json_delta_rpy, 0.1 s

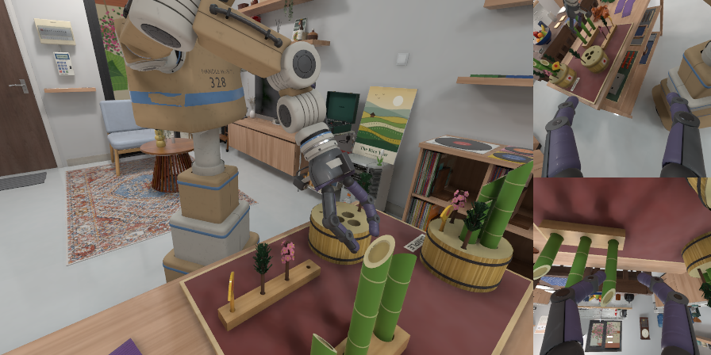R 564 -442 174, 56 -32 -77, 49 87 0, 46, tips 0 -32 146, 0 31 147. L 331 142 287, 11 -75 -65, -93 15 -33, 126, tips 0 75 146, 0 -74 147. Base. Camera 525 -825 421, -30 87 -39, 95 33 2

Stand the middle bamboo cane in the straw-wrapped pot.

{"right": {"position": {"x": 7.8, "y": -12.7, "z": 3.3}, "rotation": {"roll": 0.1, "pitch": 0.3, "yaw": -0.3}}, "left": {"position": {"x": 0.1, "y": -0.3, "z": 0.0}}}
